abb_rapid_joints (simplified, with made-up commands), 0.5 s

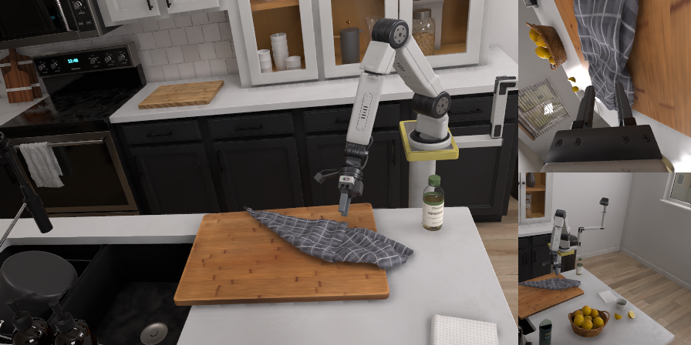R joints 49 29 131 132 38 -71, 468 -285 86, 78 -21 -60, -58 16 -80, 27. Camera 1486 -233 819, -84 -23 -49, -17 97 -16
MoveAbsJ [49.3,28.7,130.8,132.4,37.7,-71.0], v10, fine, tool0;
g_MoveTo 27.3;

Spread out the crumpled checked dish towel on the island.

MoveAbsJ [49.8,34.4,130.7,137.0,43.2,-77.3], v60, fine, tool0;
